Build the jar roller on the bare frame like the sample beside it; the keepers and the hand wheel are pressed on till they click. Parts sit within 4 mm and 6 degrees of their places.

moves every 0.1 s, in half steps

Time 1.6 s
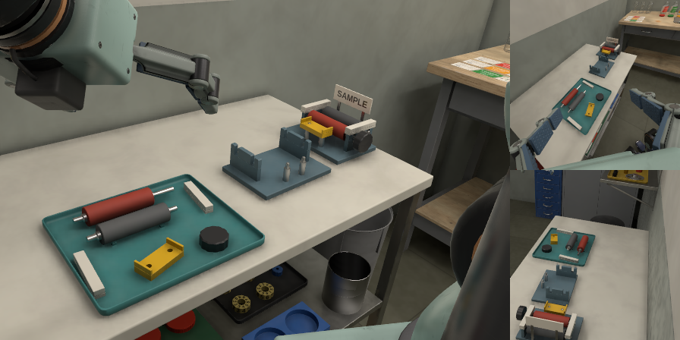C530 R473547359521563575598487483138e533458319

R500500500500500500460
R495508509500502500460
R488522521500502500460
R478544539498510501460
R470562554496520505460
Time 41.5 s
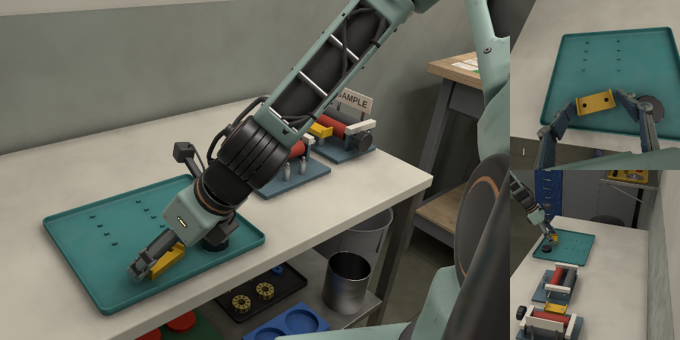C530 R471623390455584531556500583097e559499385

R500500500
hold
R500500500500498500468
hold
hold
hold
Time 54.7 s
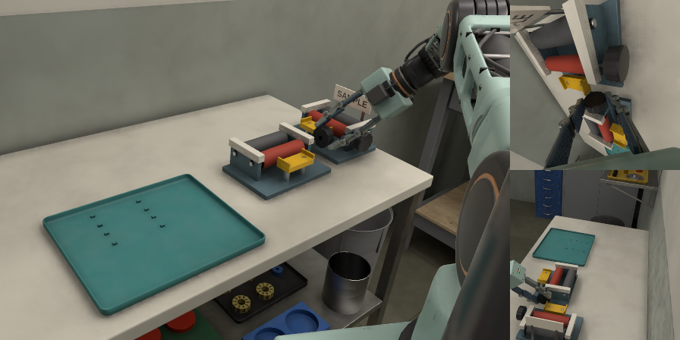C530 R550611491436573522550562440047e573533395

R492512506
R494506505
R497502503
hold
hold
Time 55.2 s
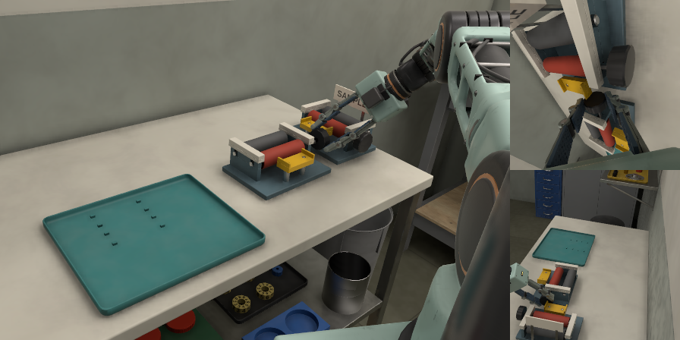C530 R549613492436573523550562440047e572536396

hold
R499500498
R496502493
R492502491
R490500491
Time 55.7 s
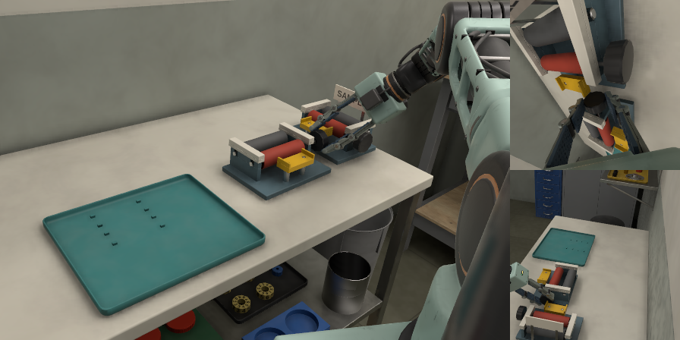C530 R548613491436573523550563440047e571533396

R492498493
R492500493500498500500
hold
R492500493
hold
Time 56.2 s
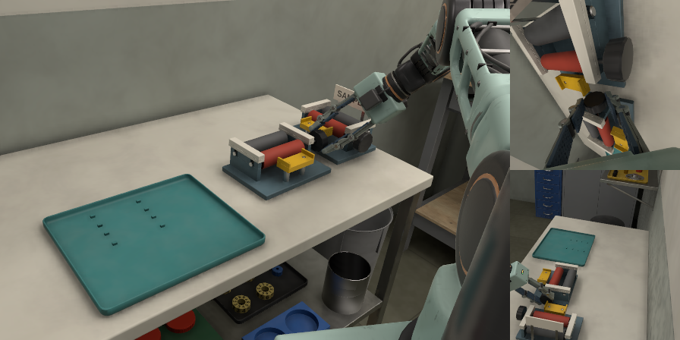C530 R548613491436573524550563440047e571530395

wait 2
R490500493
hold
R492502493
R492500493
hold
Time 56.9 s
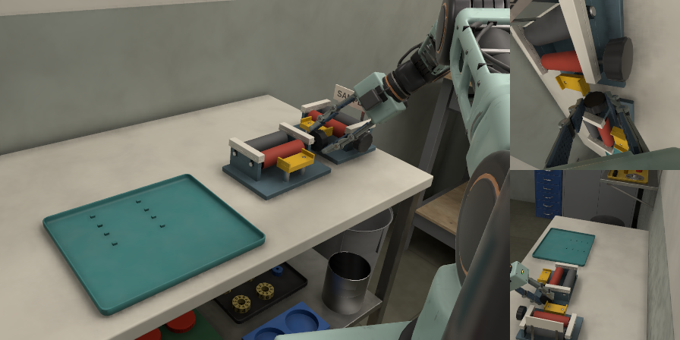C530 R548613491436573524550563440047e571530395

R492498493
hold
R489498495
R488500497
hold
R491502495
R492502493
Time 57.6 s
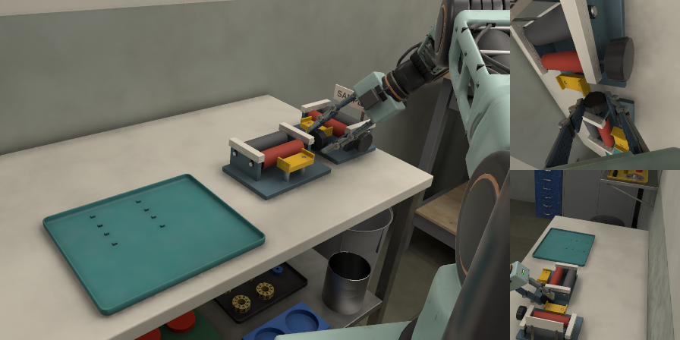C530 R547613491436573523550563440047e571530395

R492504493
R494504492
R495506490
hold
R495504488
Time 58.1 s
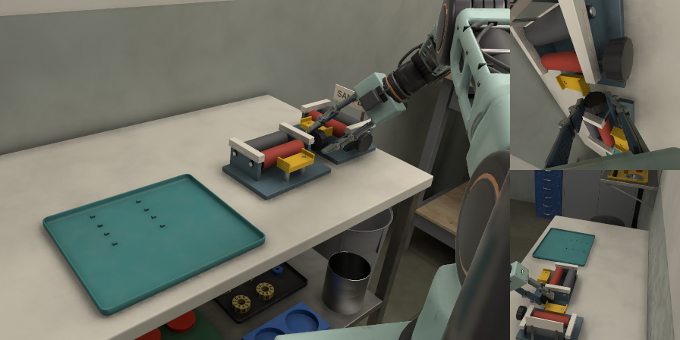C530 R548613491436573524550563441047e571530395

R497504489
hold
R496502491
R497500489
hold
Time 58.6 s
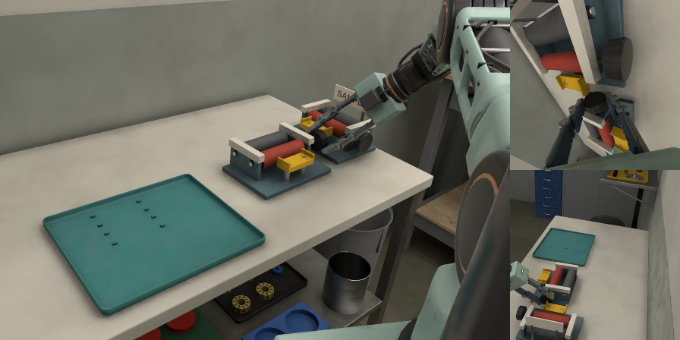C530 R548613491436573524550563441047e571529395

R497498489
R496496491
hold
R496494493
R493494494
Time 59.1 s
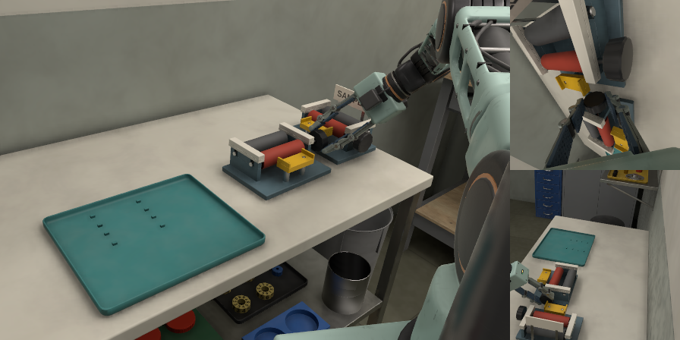C530 R548613491436573524550563440047e571529395

hold
R493498496
R491500495
R490504497
R488504497
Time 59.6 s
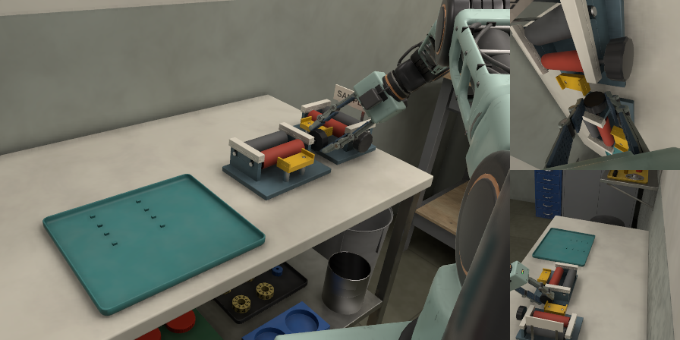C530 R547613491436573523550563440047e571530395

R488504497
R490504497
R491506495
R491508495
R489510495
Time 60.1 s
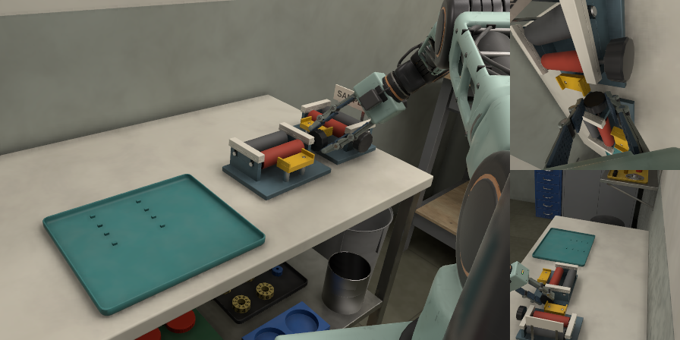C530 R547613491436573524550563441047e571531395

R492510493
R493510494
R493506494
R492504493
R492504493499498502500
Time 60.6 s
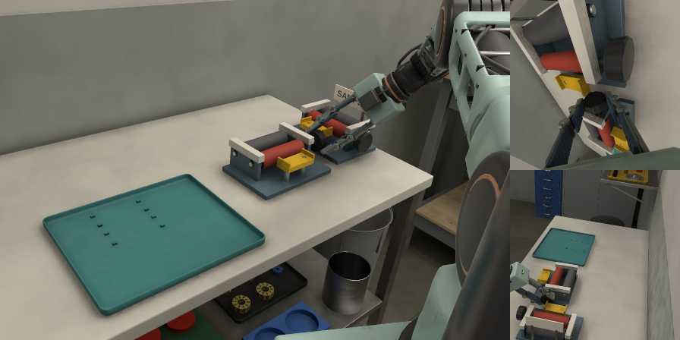C530 R547614491436573524550563441047e571531395

R493502496501498502500
R491502495
R492502493499498502500
R490500493
hold
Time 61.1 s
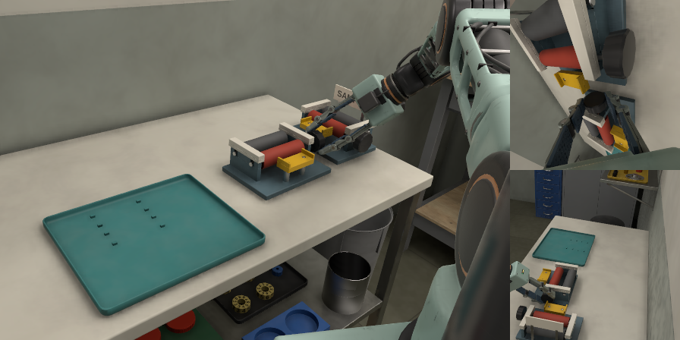C530 R546614490434572524549564442047e571530395

R495500496498498501500
R493500494
R492500493499498502500
R490500491499498502500
R487500488
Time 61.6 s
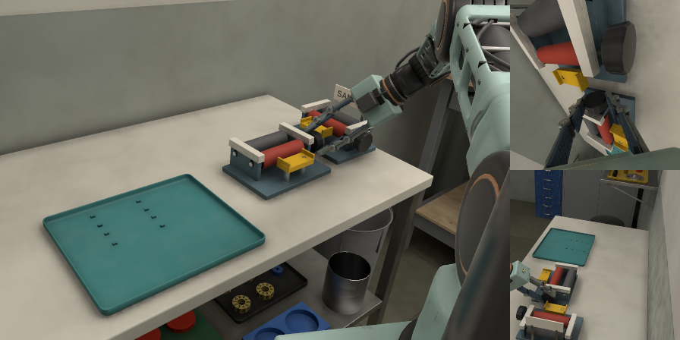C530 R545614489434571523549565441047e570529395

R487500488497496503500
hold
R484500489
R484500489498496501500
R484500489498498501500
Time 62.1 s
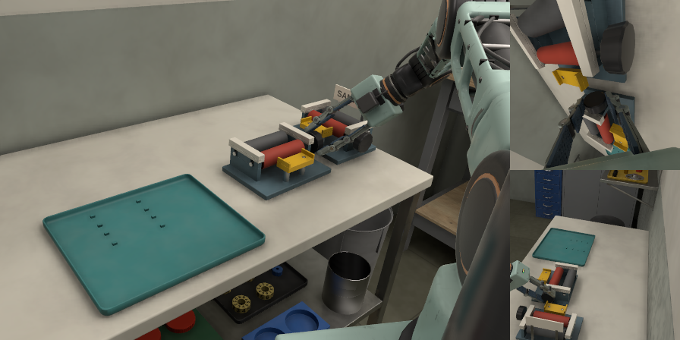C530 R545614489434571523549564441047e570528395

hold
R484500489499498502500
R499498498500500500500
hold
hold
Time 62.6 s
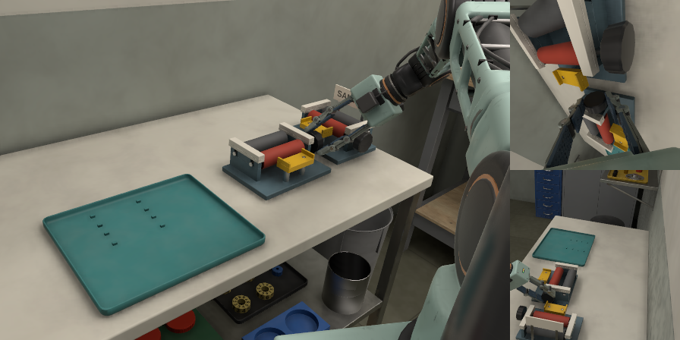C530 R545614489434572524549564441047e570528395

hold
hold
R500498500
R503498503
hold
hold
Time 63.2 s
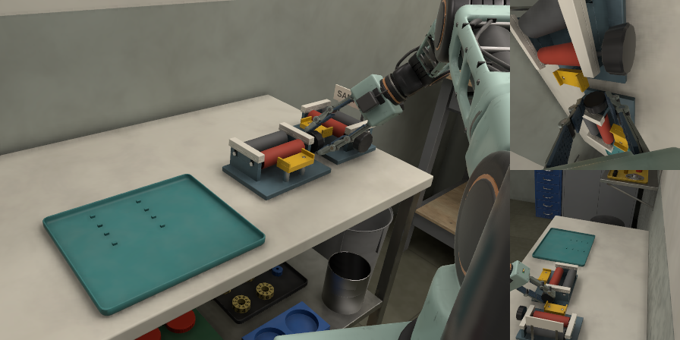C530 R545614489434572523549564441047e570529395

hold
R500498500500500500521
hold
R499498498
R499498496
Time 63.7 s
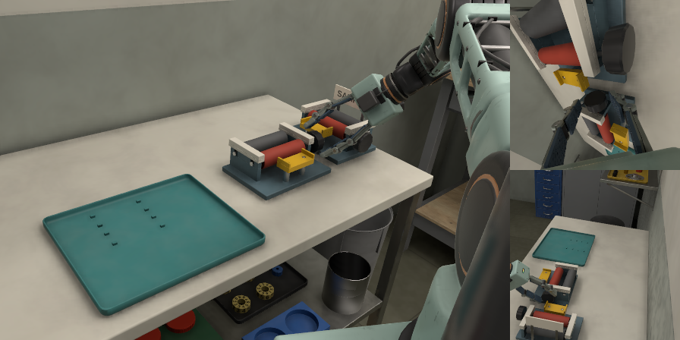C530 R545613489434572523549564441065e570528395

R508488494
R517472492
R525446486
R528428481
R523420484
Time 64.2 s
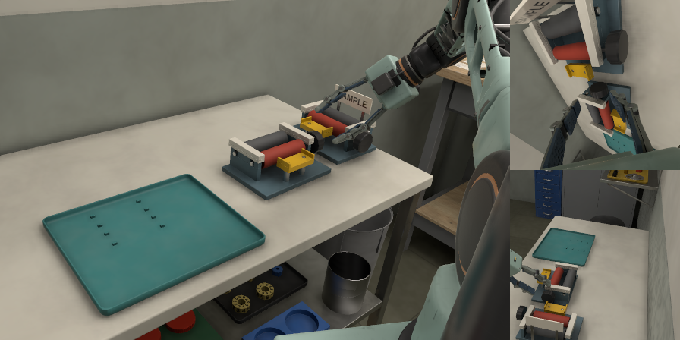C530 R551600486434572524549565441069e572519392

R514428487
R508446494
R503466497
R500486500
R499496502
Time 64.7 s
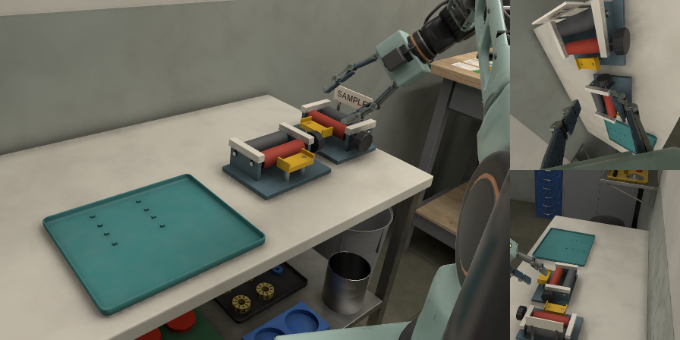C530 R552589484434572523549564441069e572511389

hold
hold
hold
hold
hold
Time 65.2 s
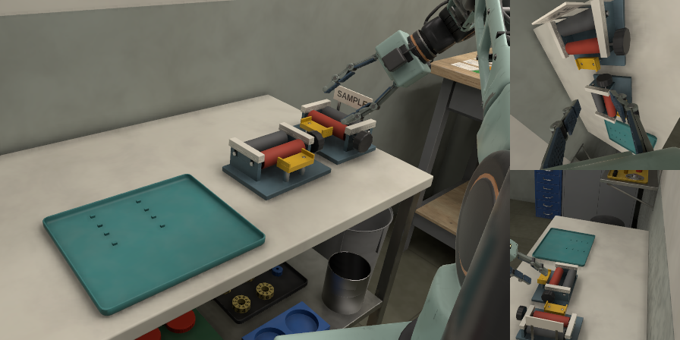C530 R552590485434572523549564441069e572511390

hold
hold
hold
hold
hold
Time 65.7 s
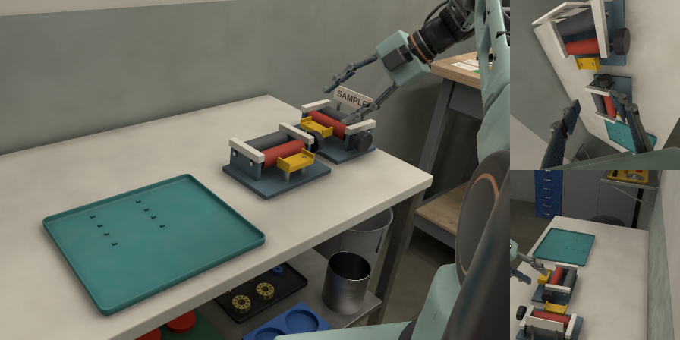C530 R552590485434572523549564441069e572511390

done
